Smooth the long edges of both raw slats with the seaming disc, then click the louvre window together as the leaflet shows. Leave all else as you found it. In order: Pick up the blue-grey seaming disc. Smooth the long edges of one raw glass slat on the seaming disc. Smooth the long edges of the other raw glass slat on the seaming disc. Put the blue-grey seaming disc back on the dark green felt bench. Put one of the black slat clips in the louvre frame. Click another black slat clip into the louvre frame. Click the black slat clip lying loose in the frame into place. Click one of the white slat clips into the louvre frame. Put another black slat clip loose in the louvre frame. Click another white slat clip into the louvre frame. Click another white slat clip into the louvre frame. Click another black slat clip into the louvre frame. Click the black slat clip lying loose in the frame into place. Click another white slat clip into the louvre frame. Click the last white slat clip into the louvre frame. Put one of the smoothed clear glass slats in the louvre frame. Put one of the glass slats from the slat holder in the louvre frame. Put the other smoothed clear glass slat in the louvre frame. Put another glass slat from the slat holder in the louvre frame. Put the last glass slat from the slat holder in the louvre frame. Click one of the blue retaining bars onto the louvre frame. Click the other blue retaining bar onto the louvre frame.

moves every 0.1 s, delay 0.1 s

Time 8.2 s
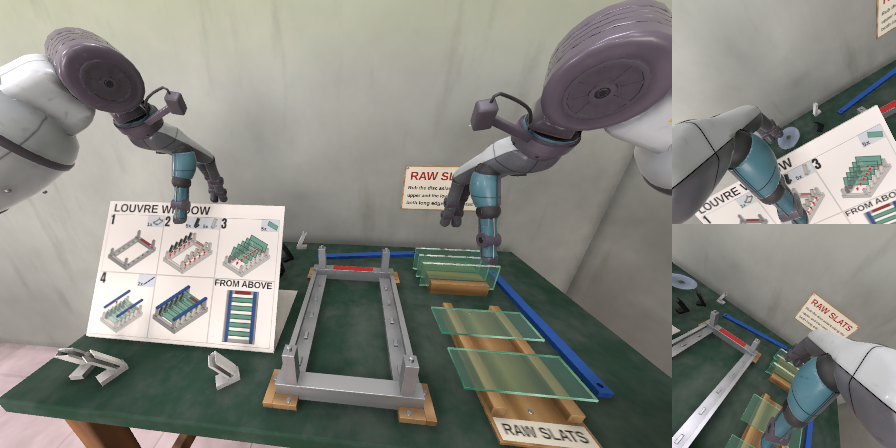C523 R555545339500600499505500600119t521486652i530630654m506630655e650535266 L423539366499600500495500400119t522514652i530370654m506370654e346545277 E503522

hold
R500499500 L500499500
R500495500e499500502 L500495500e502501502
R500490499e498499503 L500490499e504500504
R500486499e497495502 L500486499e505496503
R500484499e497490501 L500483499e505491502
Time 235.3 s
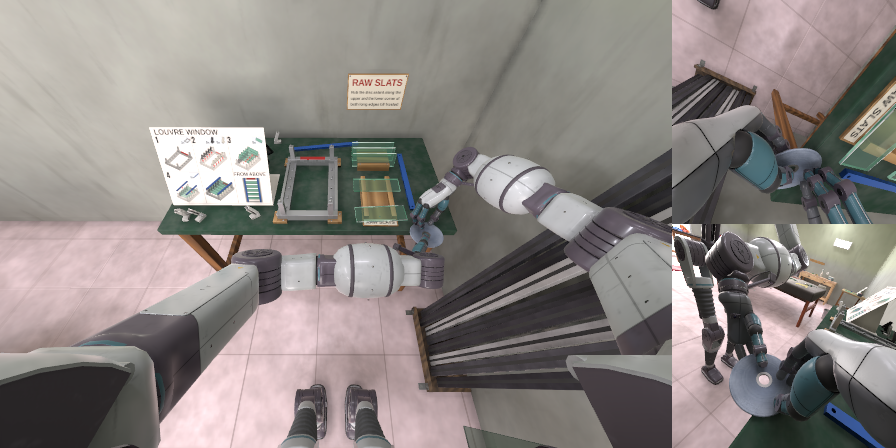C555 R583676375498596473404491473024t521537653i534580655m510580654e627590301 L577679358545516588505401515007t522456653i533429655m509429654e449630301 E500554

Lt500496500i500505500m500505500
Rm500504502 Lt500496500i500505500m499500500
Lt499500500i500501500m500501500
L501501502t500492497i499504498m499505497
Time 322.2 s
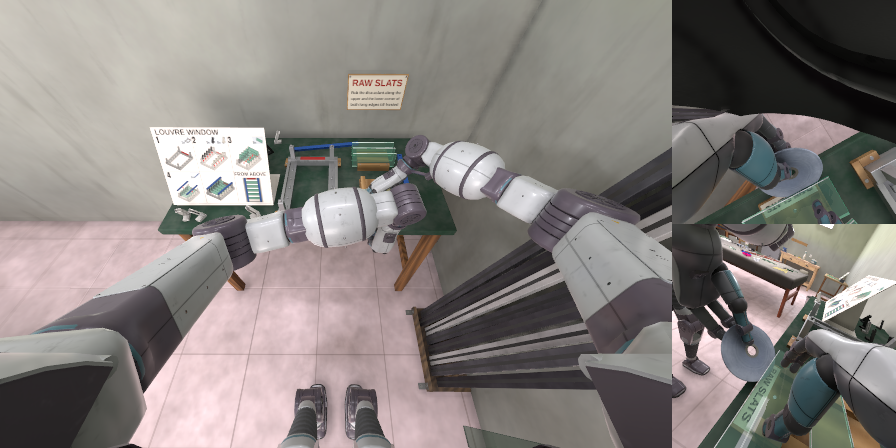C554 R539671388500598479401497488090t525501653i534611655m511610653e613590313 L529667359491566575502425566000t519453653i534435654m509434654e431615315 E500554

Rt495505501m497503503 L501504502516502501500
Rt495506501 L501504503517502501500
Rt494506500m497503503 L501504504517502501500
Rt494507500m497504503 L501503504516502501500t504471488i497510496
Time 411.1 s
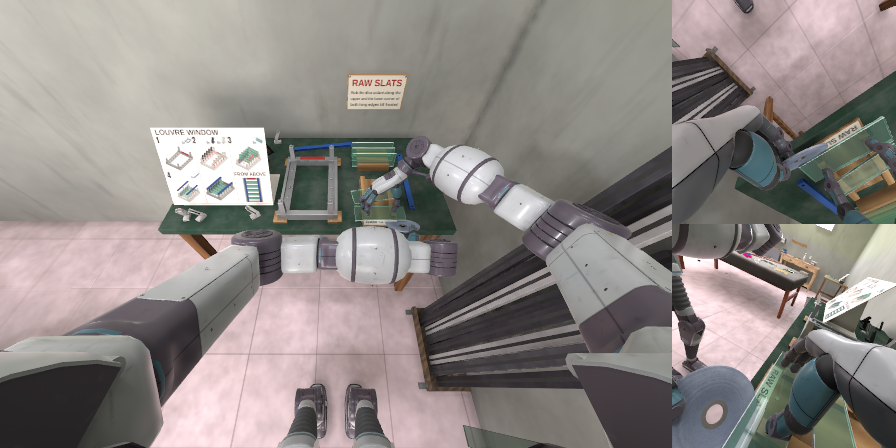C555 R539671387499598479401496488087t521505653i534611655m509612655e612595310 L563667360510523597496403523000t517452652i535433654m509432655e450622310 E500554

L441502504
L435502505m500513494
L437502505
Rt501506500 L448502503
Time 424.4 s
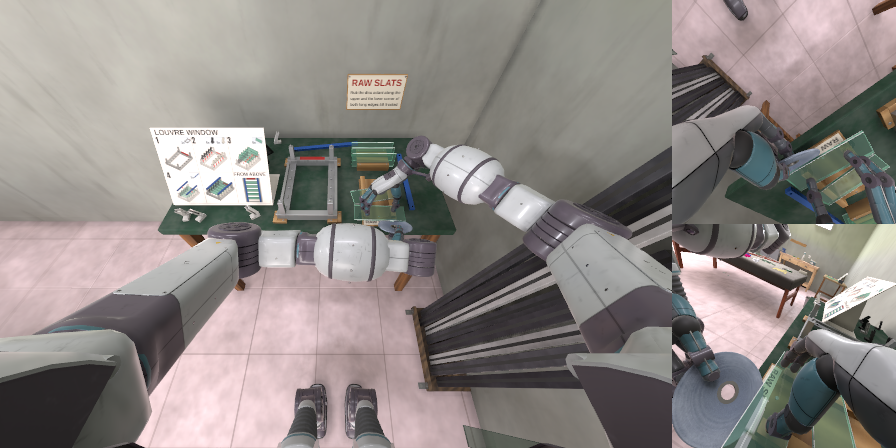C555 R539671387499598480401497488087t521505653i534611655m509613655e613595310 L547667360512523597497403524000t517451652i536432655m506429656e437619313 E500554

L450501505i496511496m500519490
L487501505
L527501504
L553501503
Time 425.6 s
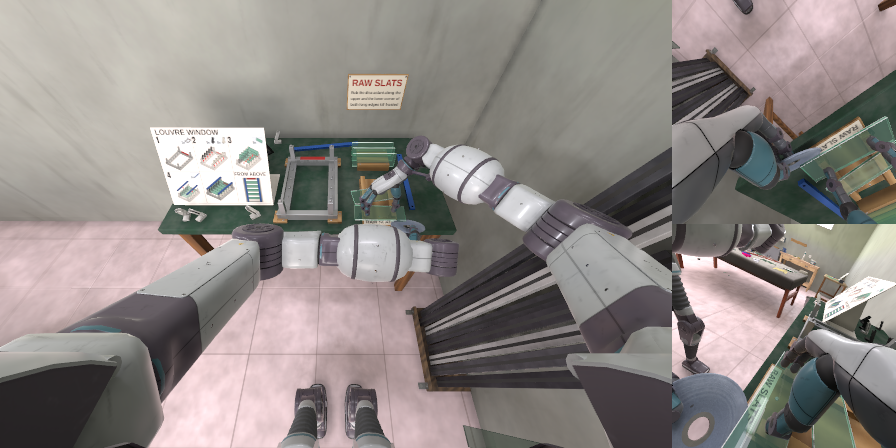C555 R539671387499598479401497488087t521504653i534611655m509612655e613595310 L563667360511523597497403524000t517451652i535432655m507429656e451619312 E500554

L480500504e476496504
L458500504t501473488i497512495m500520490
Rm500501501 L443501505
L440501505501500500500
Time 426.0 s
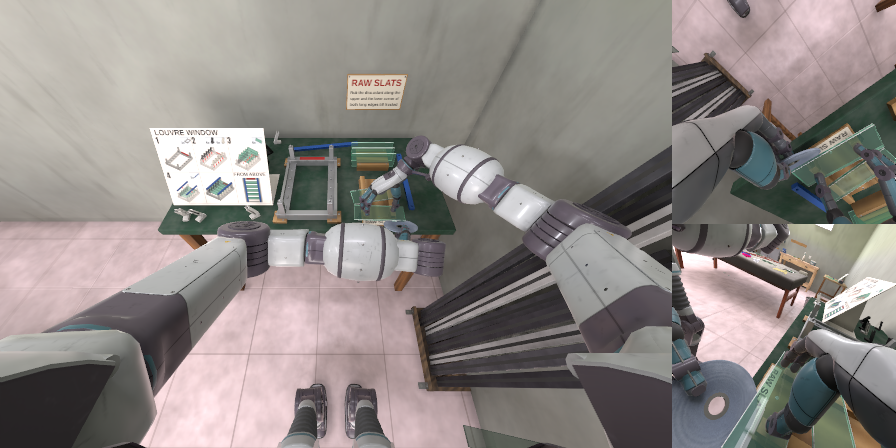C555 R539671387499598480401497488087t521505653i534611655m509613655e613595310 L550667360513523596497403524000t517451652i535432655m507429656e436618313 E500554

L442501505
Rt500502500m499501501 L451501505
L487501504
L527501503
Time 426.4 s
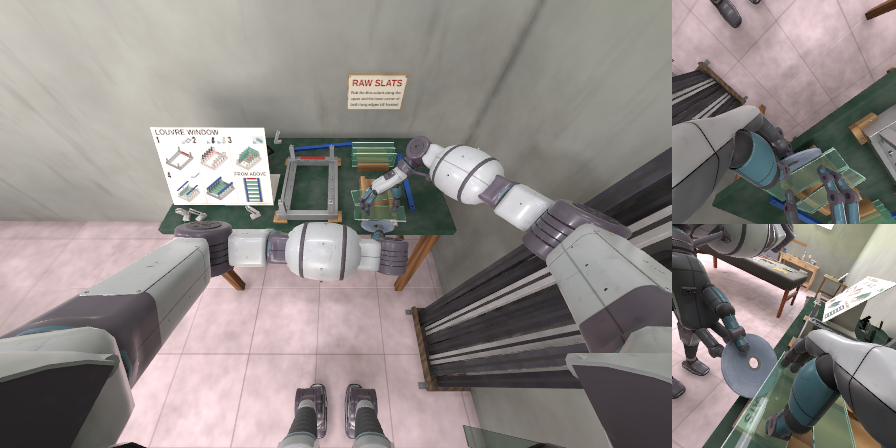C555 R540671387499598479401497488088t521504653i534611655m509612654e614595310 L533667361513523596496403524000t517451652i535433655m507429656e420616312 E500554

L553501502
Rt500504501 L559501502
Rt500504501 L558500502
Rm500501502 L550500502
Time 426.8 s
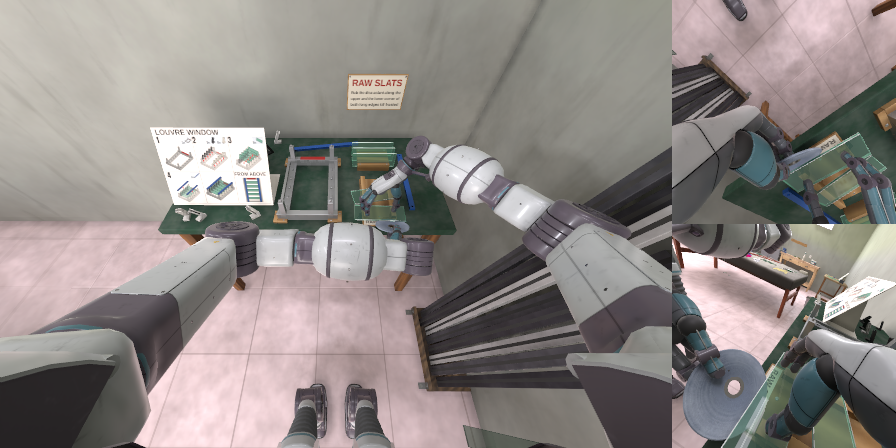C555 R539671387499598479401497488087t521504653i534611655m509612654e613595310 L551667361512523597497403524000t517451652i535433654m508429657e435618313 E500554

Rt500503501 L513500503
L473500504
L447500505
L440500505
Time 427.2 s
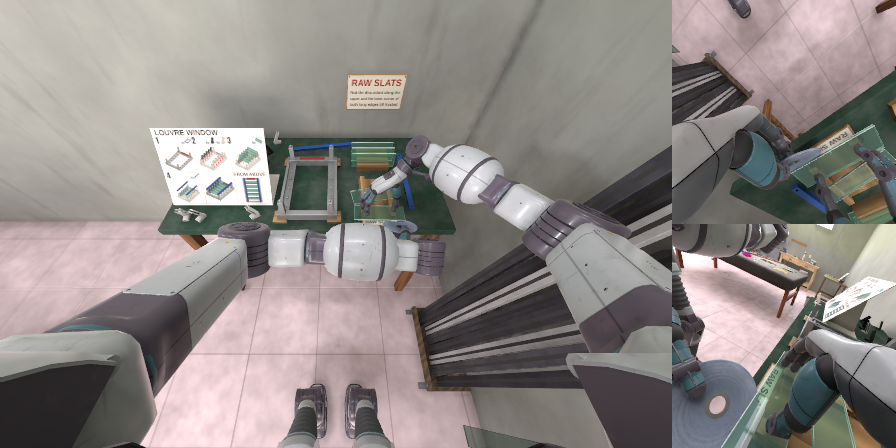C555 R539671387499598480401497488087t521505653i534611655m509613654e613595310 L550667360512524596497403524000t517451652i535432654m507429656e436618313 E500554

L441501505
L450501504
Rm499501502 L487501504
L526501503
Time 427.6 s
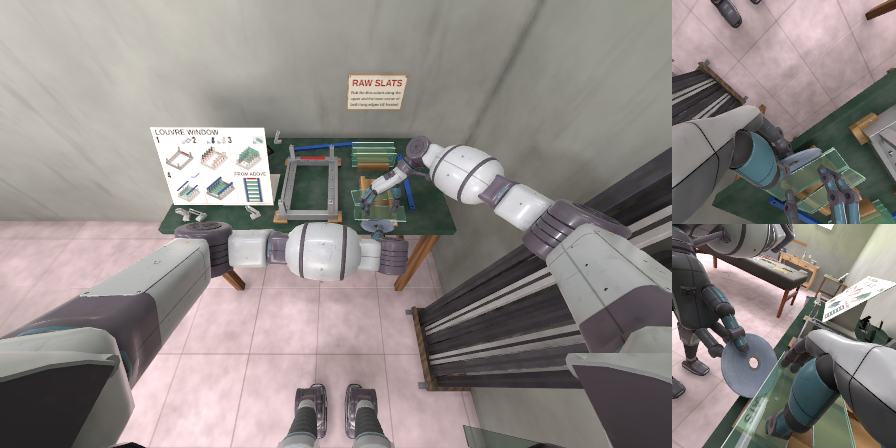C555 R540671387499598480401497488087t521504653i534611655m509611654e614595310 L533667361513523596496403524000t517451652i535433654m507429656e420616312 E500554

Rt500503500 L553501503
L559501502
L558500502t501474489i497511496m500520489
L549500502
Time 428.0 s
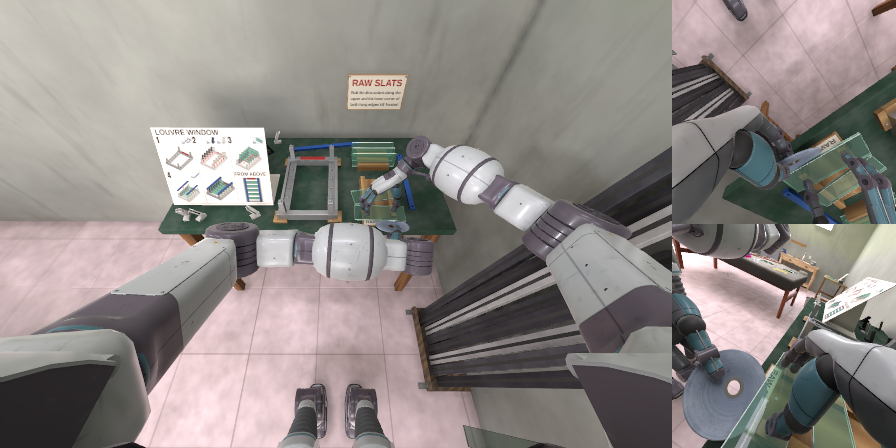C555 R539671387499598479401496488087t521504653i534611655m509612655e613595310 L554667361511523597497403524000t517451652i536433654m509429656e441619313 E500554

Rm499501501 L513500503m498521488
Rt500503501 L473500503m495523487
L447501504m499519490
L441501504m502514494
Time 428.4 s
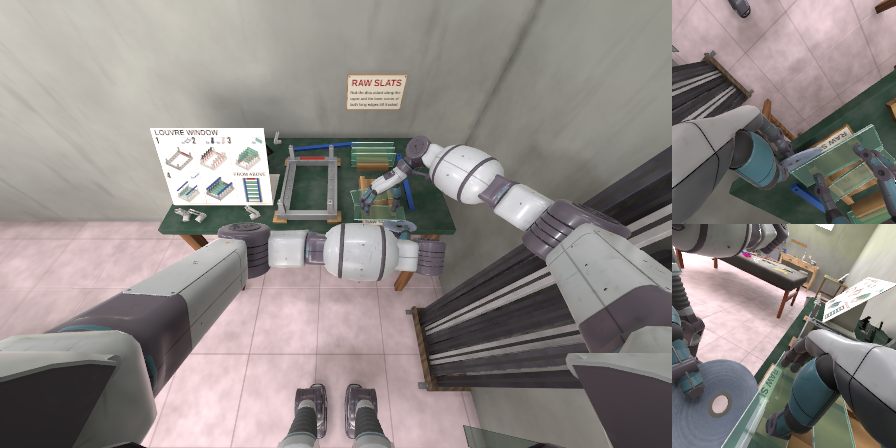C555 R539671387499598480401497488087t521505653i534611655m509613655e612595310 L552667360512523597497403524000t515451652i536433655m508431655e442619313 E500554

L442501505m497520490
L450501505m495521489
L487502504m501515493e487496501
L527502503m505511495
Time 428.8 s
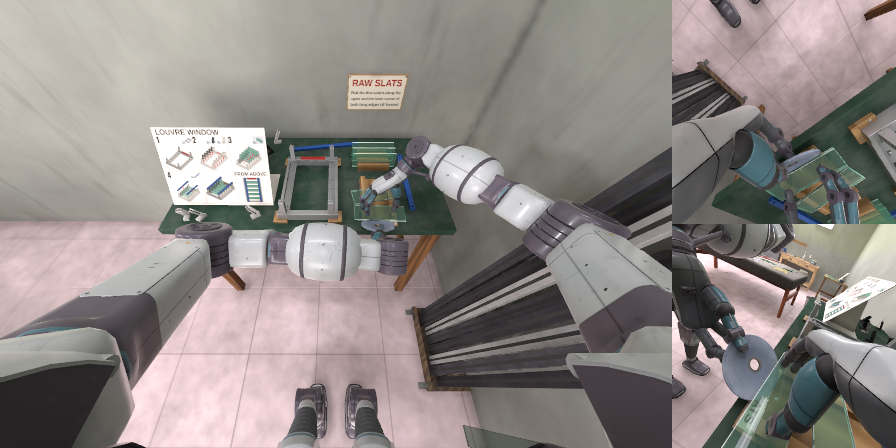C555 R540671387500598480401497488087t521504653i534611655m509611654e614595310 L533667361513523596497403524000t515452652i535434654m506433655e420616312 E500554

L553502502t504472488m501514493
L558502501m500516491
L557501502
Rm500502502 L551500502
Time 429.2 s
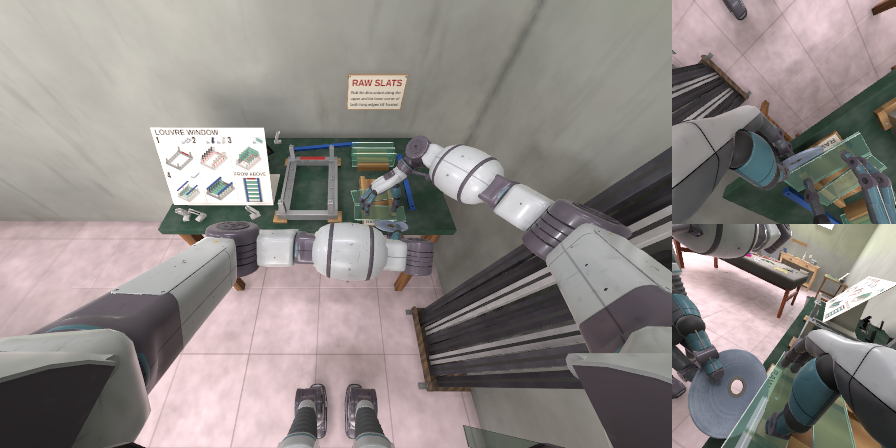C555 R539671387500598479401497488087t521504653i534611655m509612654e613595310 L554667361511523597497403524000t517452652i536433654m510432655e441618313 E500554

L529499503495501499500m497519489
L506499503489501498500
L489500504485501498500i496511496m499515493
L485501504484501498500t504472489m506508497
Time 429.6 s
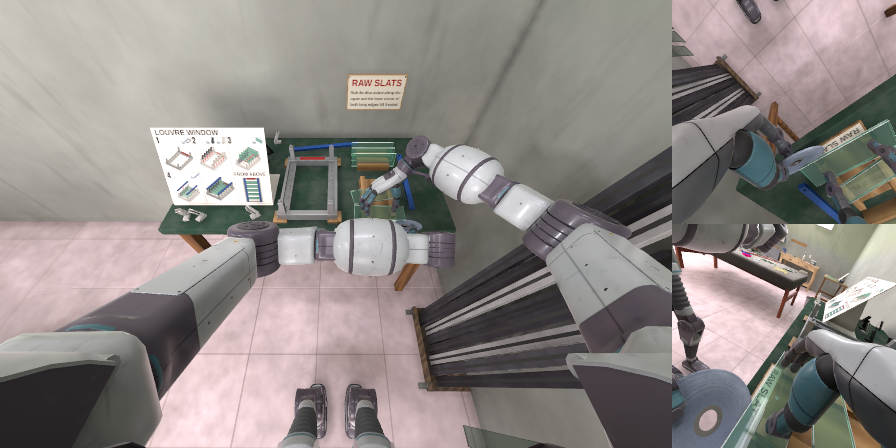C555 R539671387499598480401497488087t521505654i534611655m509612655e613595310 L561667360512535593495407536000t514452652i535433655m503434654e447618314 E500554

L484501505483500499500
Rt500502500 L486502504483500499500t504474489i497512495m501514493
L487501504483500498500t504475490m499518491
L487501501484500498500
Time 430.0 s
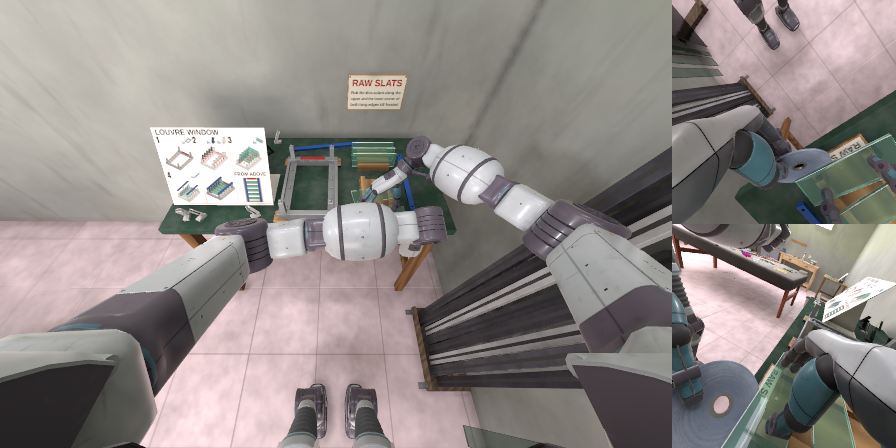C555 R539671387499598480401497488087t521504653i534611655m509612655e613595310 L555667361514555582492418556000t515450652i534434654m509431655e441617315 E500554

L490497485489500499500
L495493468i497510496m496520489
Rt500502500 L497494461499502502500
Rm499502501 L495500467500503503500t505475490m495521488
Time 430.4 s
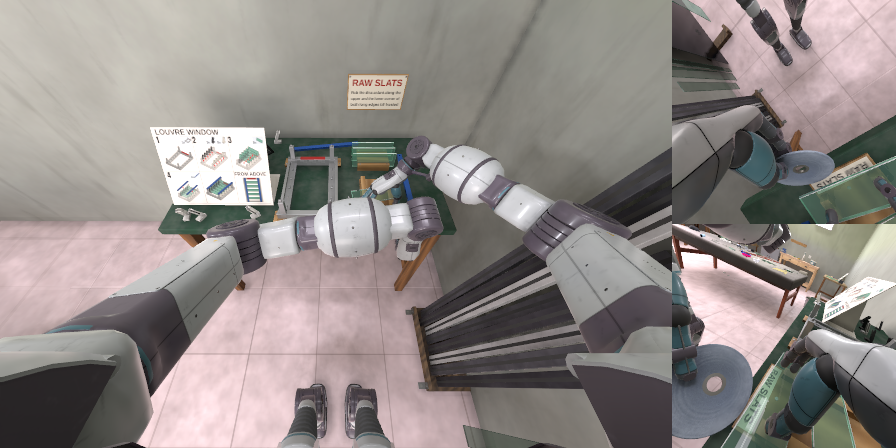C555 R539671387499598479401497488087t521504653i534611655m509612655e613595310 L553665350515562577493423564000t515450652i534436654m513432655e438618313 E500554

L487517483499508506500
L480534500498513509500
L475542510498516511500m499517491
L476541511499515511500
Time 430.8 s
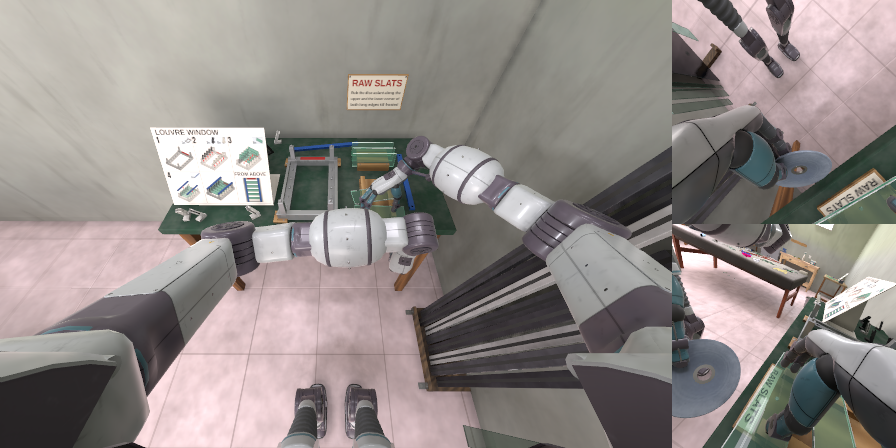C555 R539671387499598480401497488088t521504653i534611655m509612654e613595310 L548673346519564574508424564000t513450652i534435654m507432655e435618313 E500554

L486526507499510507500
L495511503
Rt501503501
hold
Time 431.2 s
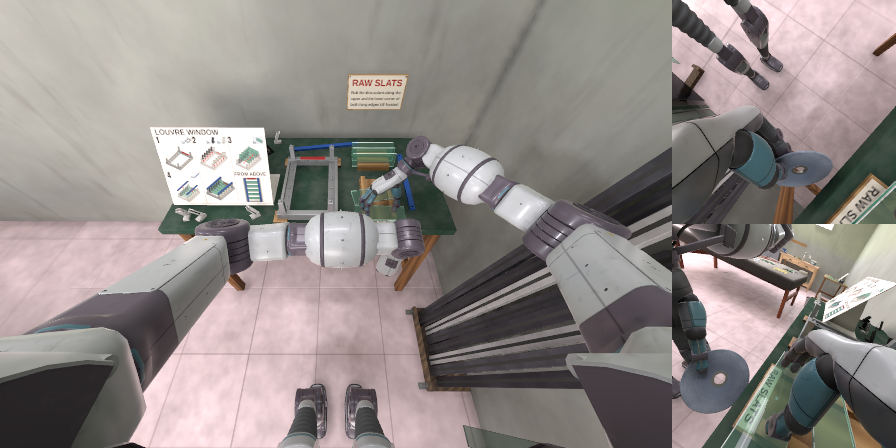C555 R539671387499598479401497488088t521504653i534611655m509612654e613595310 L542681347523567571521425563000t513450652i534435654m509432655e431617314 E500554

Rm499501502
hold
L490501500501499500500t507477491
L470499495503498499500t507479492i498508496m499516491
Rt500503501 L453498491505497498500t507480493i498508497m499515492
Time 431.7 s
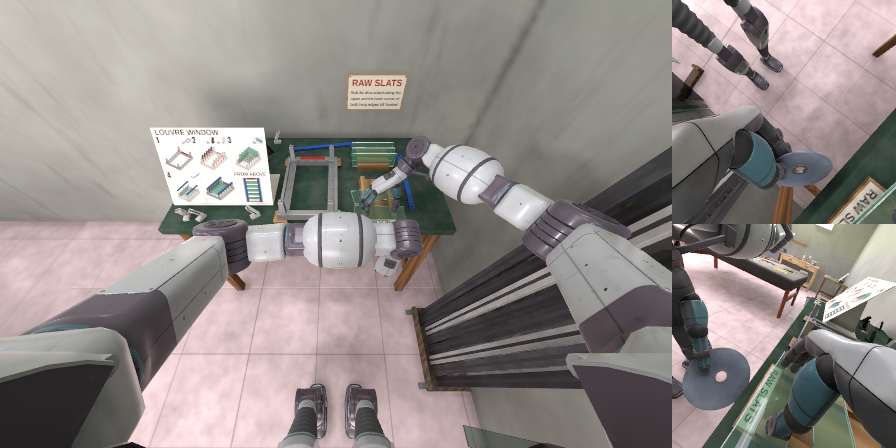C555 R539671387499598479401497488087t522505653i534611655m509612654e612595310 L537681346522565573520424562000t514450652i534436654m510432655e425617313 E500554

Rt500502501 L447498490506496497500t507481493i498507497
L449498491506496497500t506482493
L450498492506496498500t506482494e447499480
R502513498497501501500t500500501i500503500m499505502 L450498493506496498500
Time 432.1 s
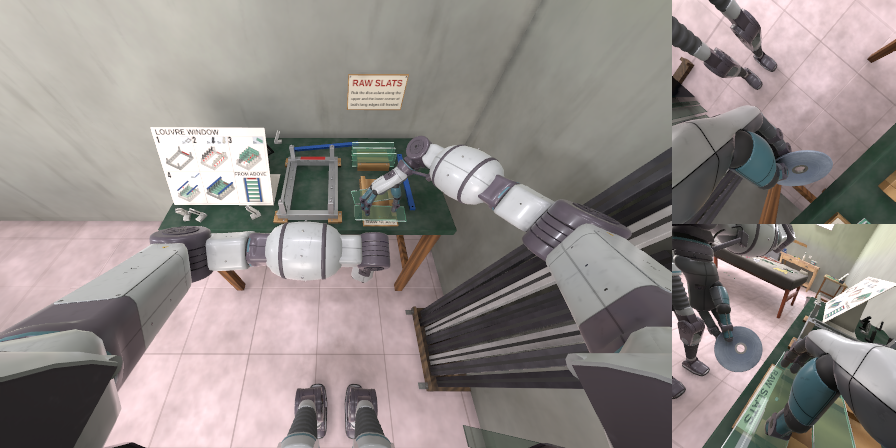C555 R539671387499598479401497488087t521504654i534611655m509611655e613595310 L519679342521559578515419557000t515451652i534435654m510432655e409616308 E500554

R500497501497503501500m499506502 L449499494506496498500
R495479504498505501500t501499500 L448497496506496498500t507482494
R489462506499506501500t501498500m500504500 L448497496506496497500
R480459504501509500500t500498499i500497500m501497498e507484501 L447498495506496497500
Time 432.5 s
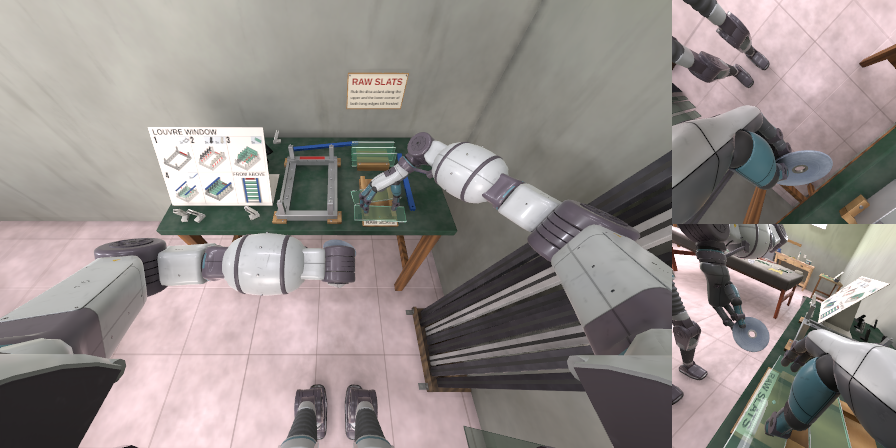C555 R537662386498598478400496494092t521503654i534614655m508617656e615593307 L494676338517550585508413549000t515451652i534435654m510432655e382612294 E500554

R468472502501513500500t500502499i500493500m501492498e505490500 L447502494506496498500
R459481503502517500500t500506499i500491500m501491499e502496501 L447502497506496498500
R456486506502518500500t500509500i500490500m500490500e499499502 L448503500506496497500
R456486507503519500500t500510500i500490500m500490500e497498503 L447502503506496497500
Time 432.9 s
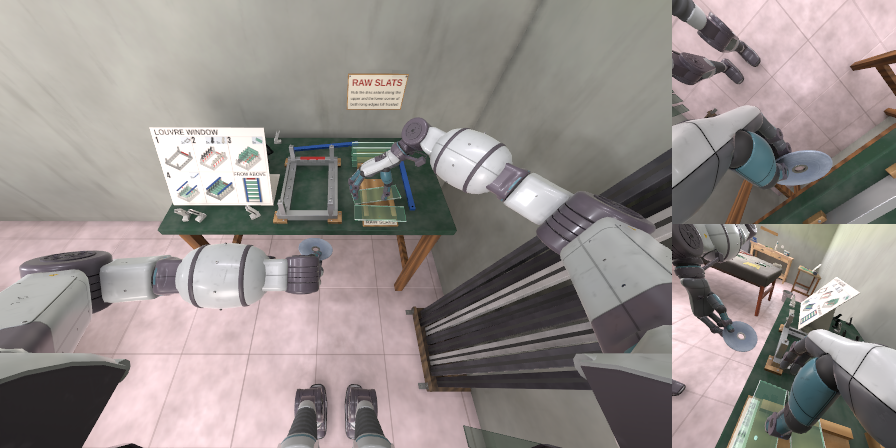C555 R522651389495598482401497515077t522508653i534604655m509607655e617589309 L473676338514542590502409542000t515451652i534435654m510432655e363605281 E500554

R455486506503519499500t500511500i500489500m500489500e494497505 L448502504506496498500
R454487504503518499500t500510500i500490500m500489500e491497508 L448502506506496498500
R453487504503518499500t500510500i500495500m500495500e488496511 L449503507506496497500
R454487506503518499500t500502500i500497500m500495500 L448504510506497497500
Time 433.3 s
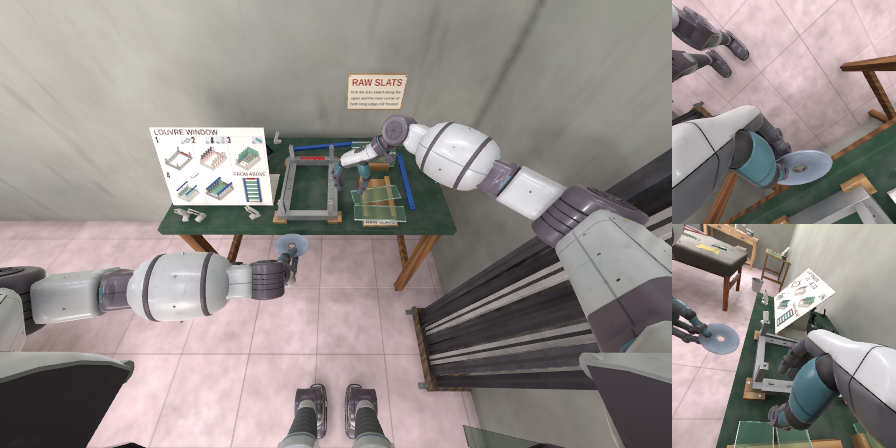C555 R503645392493599487408498540052t522521653i534592655m509594655e613587313 L451676340510533594497406533000t515451652i534435654m510432655e349595268 E500554

R454486506503519499500t500502500 L449503512506497498500
R453487506503519498500i500498500m500499500 L449504513506496498500t508482494i499507497m497514493
R453486506503518498500t500507499i500496499m500497499 L450503513506496498500
R453485506503518498500t500502500i500500499m500499500 L449503515506496498500
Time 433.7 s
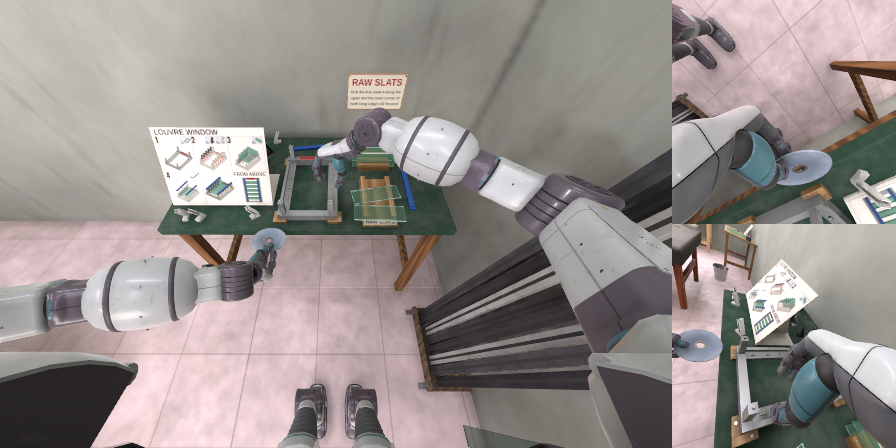C555 R485638394493599492422499562047t522524653i534590655m509592654e604586320 L430676346506524597492403524000t515451652i535435654m509432655e339586257 E500554

R454485506502518498500t500501500i500501500 L450504516505497498500i498506498m499512494
R454485507502519497500m500501500e460497520 L451504518505497497500
R453485507502519497500e455495521 L451504518506496497500
R453486507502519496500e451495520 L451504518506496498500
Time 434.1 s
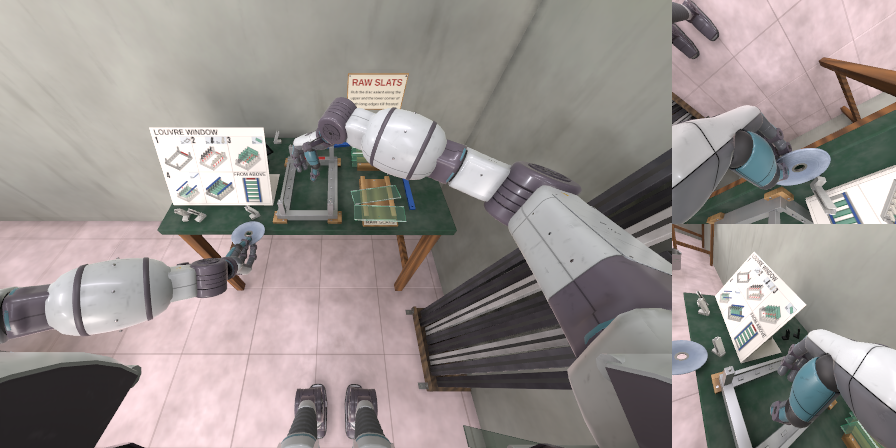C555 R466631397494600496440500580046t522525653i534591655m509591654e588584327 L410676353502516599487402516000t516451652i535434655m508433655e334579249 E500554

R453486507502518496500e447495518 L451504518506497498500i498508497
R452484507502518496500e443493517 L461503515504497498500
R451483507502518496500e439490515 L480503507
R461488505502515497500e449491511
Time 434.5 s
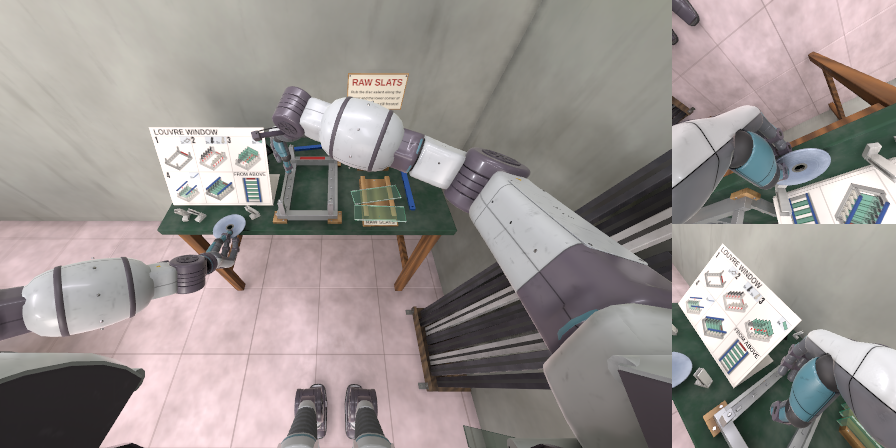C555 R447625400498600498462501593046t522525653i534591655m509591654e565581334 L395677359498510600484402509000t516451652i535434654m508433655e333576245 E500554

R480494502501508498500
hold
R502501500
hold
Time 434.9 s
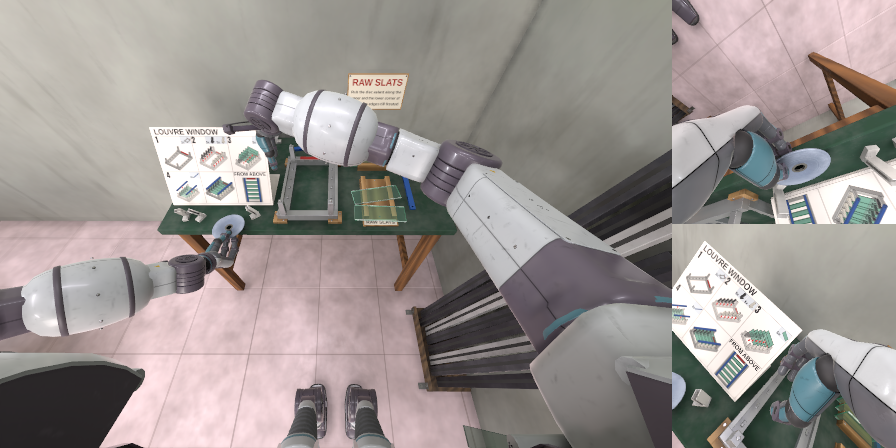C555 R442623400500600499469501595046t522525653i534591655m509591654e558580335 L395677359498510599485402509000t516451652i535434654m508433655e332576245 E500554

hold
L499501499
R499502500 L498500498
R500502500 L499500497
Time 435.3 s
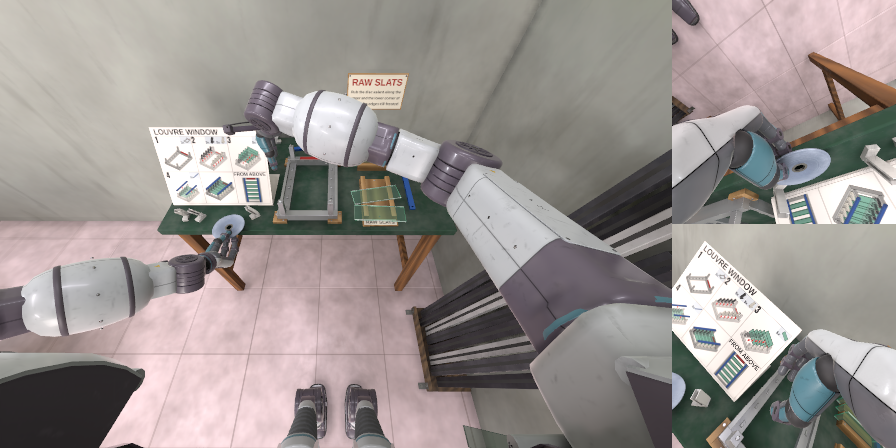C555 R442623400500600499469501595046t522525653i534591655m509591654e558580335 L395677358498510599484402510000t516451652i535434654m508433655e333575245 E500554

hold
hold
Lt508482494
hold
L500503503502501503500
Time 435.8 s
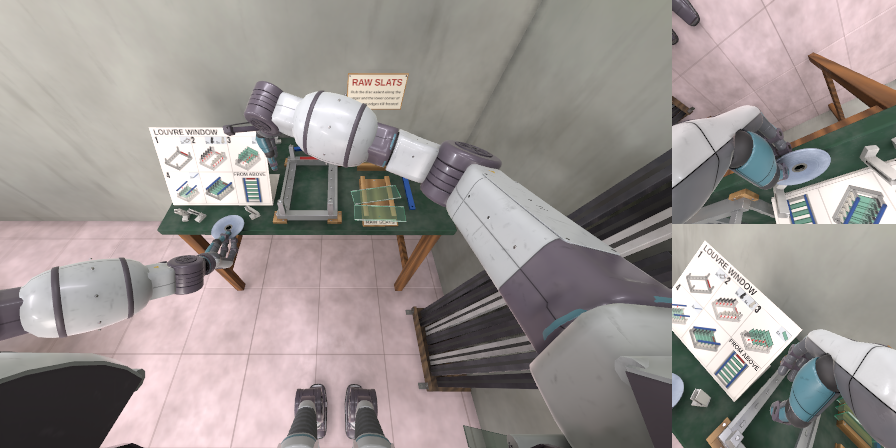C555 R442623400500600499469501595046t522525653i534591655m509591654e558580335 L394677358498510599485402510000t516451652i535434654m508433655e332575245 E500554

R500501500 L501508509504501507500
L502511513504501508500
L502509513503500506500
L501506509
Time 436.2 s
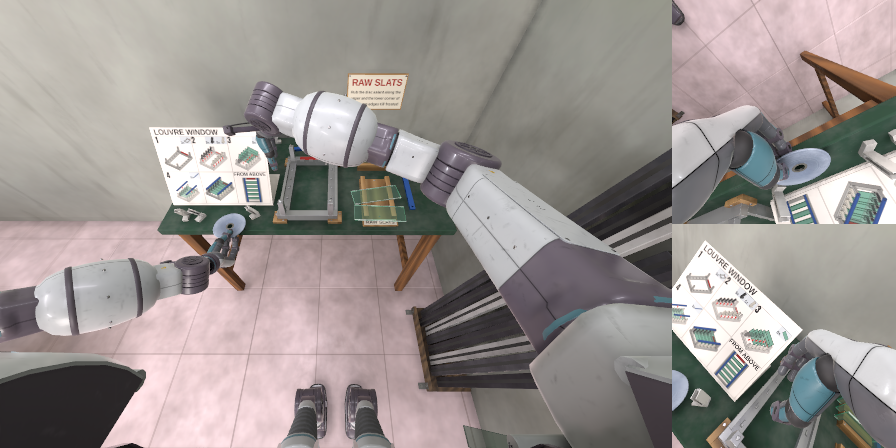C555 R442623400500600499469501595046t522525653i534591655m509591654e558580335 L395679361499506600492401506000t516451652i535434654m508433655e334579247 E500554

L501505505
L500504501
hold
hold
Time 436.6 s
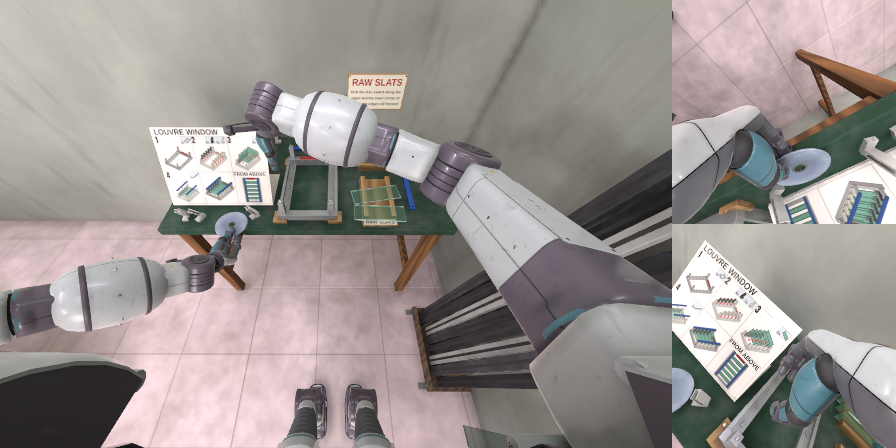C555 R442623400500600499469500595046t522525653i534591655m509591654e558580335 L395681364498505600494400504000t516451652i535434654m508433655e336582249 E500554

hold
Lt504491497i499504498m500506497
Lt500499500i500499500m500500501
Lt500501500m500499500
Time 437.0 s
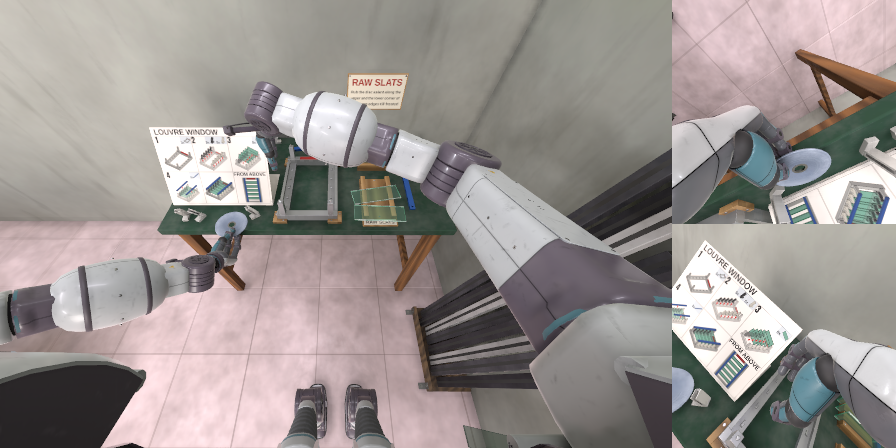C555 R442623400500600499469501595046t522525653i534591655m509591654e558580335 L395681364498505600494400505000t516452652i535435654m509433655e336582249 E500554

Li500499500
Li500499500m500498500
Lt501500499i500498500m500498500
Lt501504499i500495500m500493500
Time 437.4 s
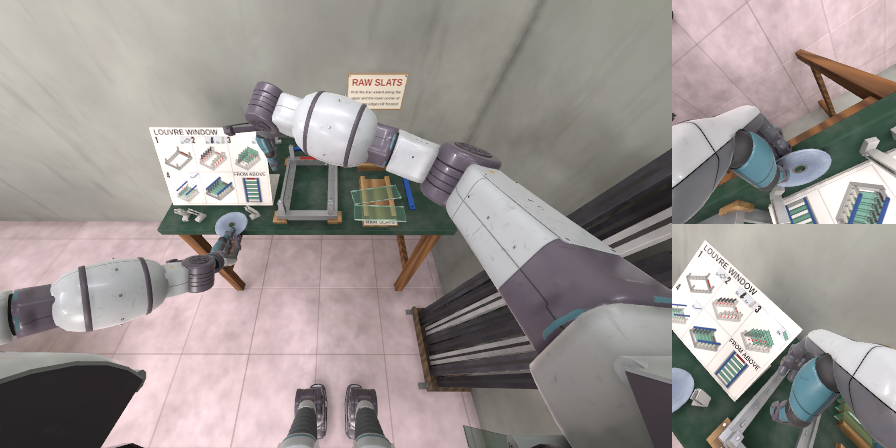C555 R442623400500600499469501595046t522525653i534591655m509591654e558580335 L395681364498505600494400505001t515454653i535433654m509433654e336582249 E500554

L500501501t504509500i501488500m500488500
Lt505510501i501486500m500485500
Lt504506501i500487500m500488500
Lt502501500i498494500m500494500
